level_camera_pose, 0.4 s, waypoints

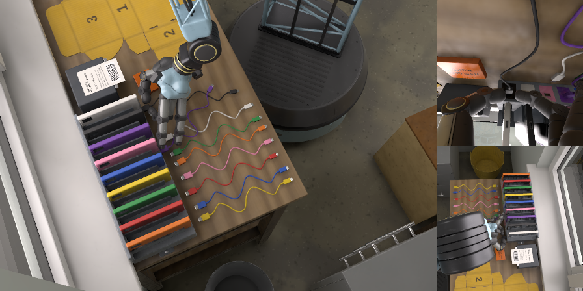R -190 1274 568, -57 78 -28, 45 1 -89, 16, tips 0 -20 158, 30 125 156, 0 19 160, -30 127 155. Camera 2052, 0 94 34, 100 0 0
R453819392443578472545501411016t500500500i500500500m500500500r500500500

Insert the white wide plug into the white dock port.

R460812387444577469544496410017t500499500r500499501
